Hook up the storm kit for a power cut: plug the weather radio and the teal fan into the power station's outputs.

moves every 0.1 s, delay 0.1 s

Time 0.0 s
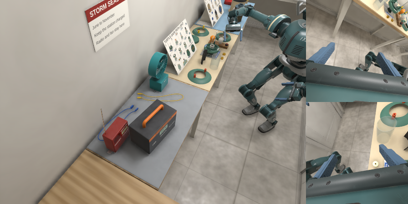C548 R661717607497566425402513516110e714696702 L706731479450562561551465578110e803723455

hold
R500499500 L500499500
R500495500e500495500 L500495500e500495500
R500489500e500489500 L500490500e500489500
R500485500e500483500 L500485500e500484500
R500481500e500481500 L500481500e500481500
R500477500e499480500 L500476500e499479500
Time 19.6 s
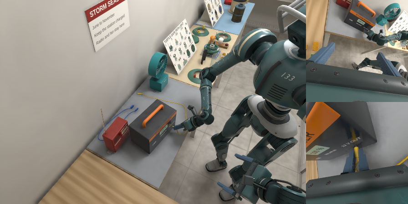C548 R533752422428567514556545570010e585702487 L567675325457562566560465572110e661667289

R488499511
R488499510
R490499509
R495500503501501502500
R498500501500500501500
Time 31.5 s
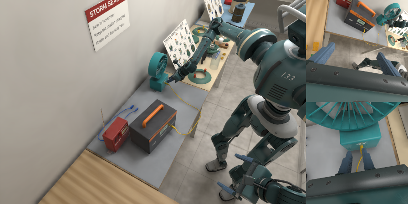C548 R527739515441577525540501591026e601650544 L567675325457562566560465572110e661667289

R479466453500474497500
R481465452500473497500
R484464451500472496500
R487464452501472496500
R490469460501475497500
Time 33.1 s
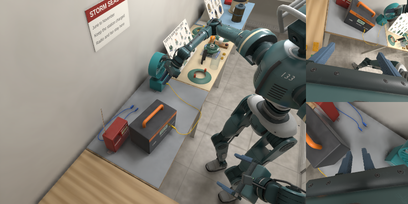C548 R514708477446582480465500593026e595651541 L566675325458562566561465571110e661667289

B503509475
R500500499 B505511468
B506513462
B507515455
B507517450
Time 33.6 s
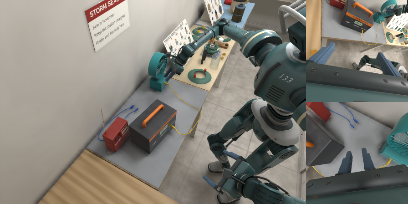C548 R521708486444582486476500597026e607651542 L555675330466562571569465564110e646667284

B508519444
B509520439
B510522434
B511523430
B511524427
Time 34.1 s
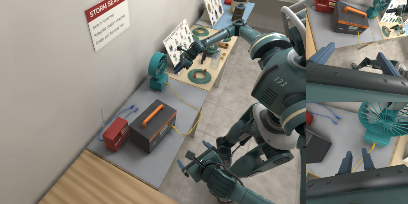C548 R539708506443582501502500600026e639651536 L532675346486562577583465544110e606667278

B512525424
B512526421
B512527419
B513527418
B513527418
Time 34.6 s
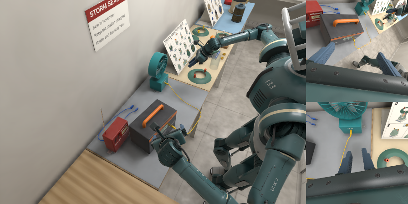C548 R564708520445582516529500596026e665651525 L513675369507562578592465519110e570667282

B513527418
B513527418
B512527419
B512526423
B512525425
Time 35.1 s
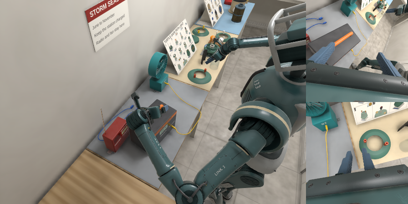C548 R595708528453582533557500582026e693651501 L500675400531562572593465490110e527667300

B511524428
B510522432
B510521436
B509520440
B508518447
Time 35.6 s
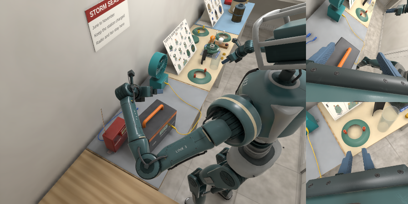C548 R622708527463582544576500564026e710651474 L497675428549562562587465466110e496667325

B507516452
B506514459
B505512464
B504509471
B502507479
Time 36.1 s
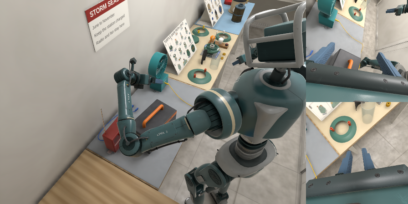C548 R639708523471582549586500551026e716651455 L499675446558562553580465452110e480667346

B501505486
B501502493
hold
hold
hold
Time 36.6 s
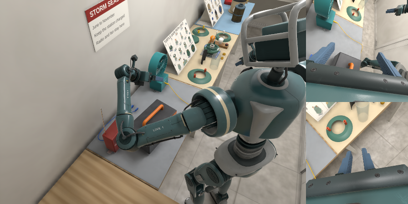C548 R643708521472582550588500548026e718651450 L500675449560562551579465449110e477667352

hold
hold
hold
L497505488501505500470
L493512474502510501500
L488519463503512502500
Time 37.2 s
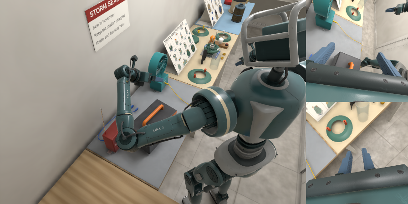C548 R643708521472582550588500548026e718651450 L499677446563561548576466445103e477665347

L486524456503512503500e506492467
L484528455503511504500e511503469
L483531456503509505500e515513472
L480534458503505507500e519519473
L477536460503503508500e522522475
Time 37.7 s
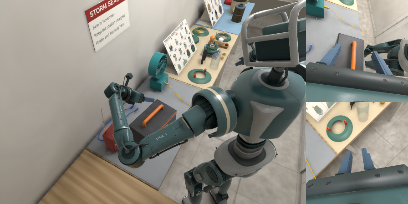C548 R643708521472582550588500548026e718651450 L491689425567563540567474430080e482666334

L476537461503500509500
L476540462503497510500
L477541463502495511500
L480540463501494512500
L486544468501493510500
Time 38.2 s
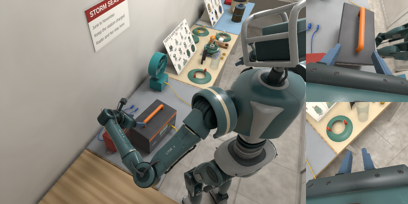C548 R643708521472582550588500548026e718651450 L479710404554571545571490430080e495677320

L493549475500494508500
L498554484500496505500
L501556492
L502547497
L501533499499500501500
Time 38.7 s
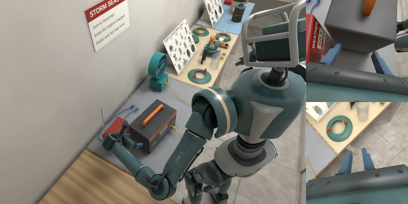C548 R643708521472582550588500548026e718651450 L475737392542576550577500437080e508686315

L500518499
L500506500
hold
hold
L504499504500499500500
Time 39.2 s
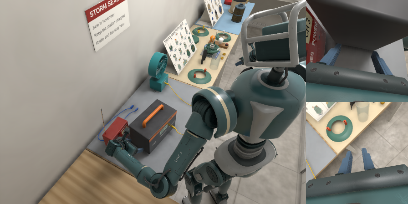C548 R643708521472582550588500548026e718651450 L475747391541577550577500436080e509688316

L508499509
L510500510
L509499510500499500500
L509499508500498500500
L512499511501497499500
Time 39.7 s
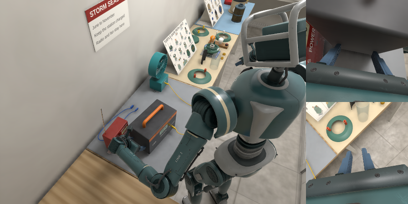C548 R642708521473582550588500548026e718651450 L478747394540577549578500437080e510689316

L515499514502496499500
L518498518502495498500
L520498521503494498500
L522498523504494497500
L523498524504494497500
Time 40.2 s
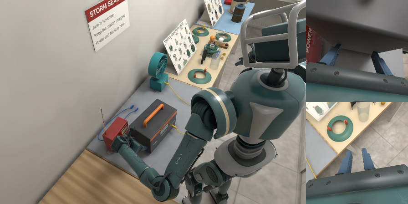C548 R642708521473582551588500548026e718651450 L480747395537579548579500439080e511689314

L523498525504494497500e514513503
L521498523
L517497521
L512498515
L508498510
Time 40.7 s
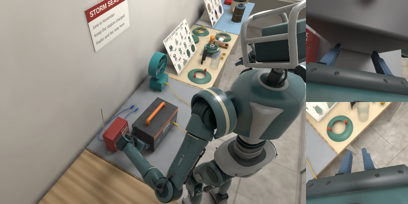C548 R642708521473582551588500548026e718651450 L484747397534580550582500443080e514690314

L507499508
hold
hold
hold
L508499512
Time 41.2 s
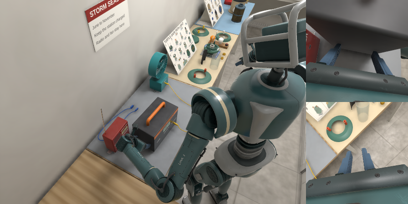C548 R643708521473582550588500548026e718651450 L484747397535578551582500443080e515690314

L510499515
L512498518
L514498519
L515498521
L516498522
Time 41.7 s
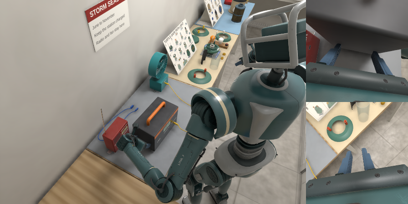C548 R642708521473582551588500548026e718651450 L485747398534579550582500443080e514690314

L517497523
L517497523
L516497522
L515497520
L510497513
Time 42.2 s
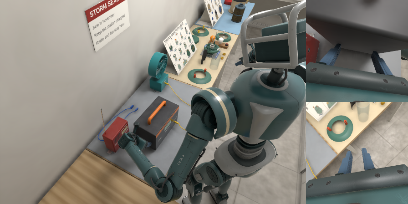C548 R642708521473582551588500548026e718651450 L486747400534580550583500444080e514691315

L505498506
L501499500
L497500496
L497500495
L498500497
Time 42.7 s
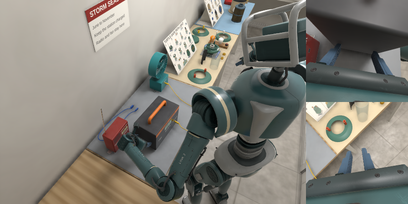C548 R643708521473582550588500548026e718651450 L485746399536577553583500444080e515691314

hold
hold
hold
hold
L494487494501500503460
L488473491502500506460
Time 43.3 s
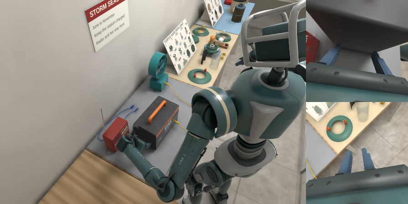C548 R643708521473582550588500548026e718651450 L485746398535577553583501444079e515691314

L482461501502501507460
L479452515502501507460
L481448527501501505500
L486452535
L488469546499501500500e460489530
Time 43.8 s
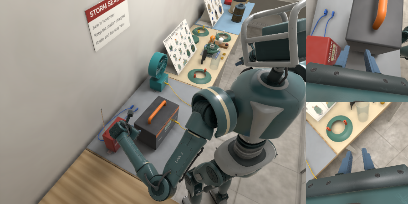C548 R643708521473582550588500548026e718651450 L475722404527579555581512443034e508684313

L489487555498501499500e458488540
L489501556498500499500e463489544
L491510552498500499500e473496545
L493521550498500499500e484509549
L494532548498500498500e495520553
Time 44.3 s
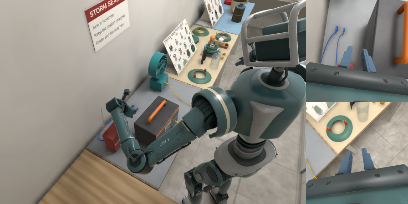C548 R643708521473582550588500548026e718651450 L469719433529581552581508442026e487678334

L495541548498500498500e504525556
L496545546498501498500
L498549543
L498553540499500499500
L499547531498500499500
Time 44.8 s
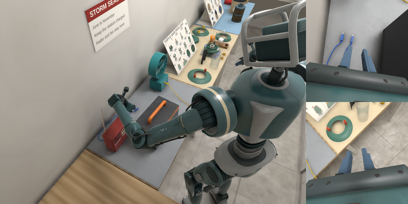C548 R643708521473582550588500548026e718651450 L466742457533581548581502441026e489689365

L501535523
L501522514
L501509505500500500500
hold
L501501500
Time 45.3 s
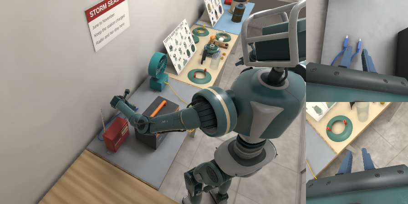C548 R643708521473582550588500548026e718651450 L466754465534581547581500441026e493689384

hold
L503503503
L507506506500501500500
L508508506
L506510503
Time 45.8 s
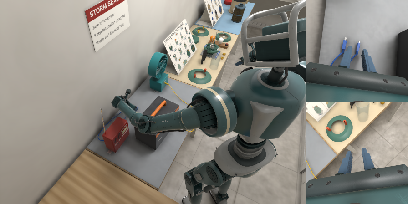C548 R643708521473582550588500548026e718651450 L468756467535581547580500440026e494689385

L504510502
L502508501
L501506501
L502507501
L502505501
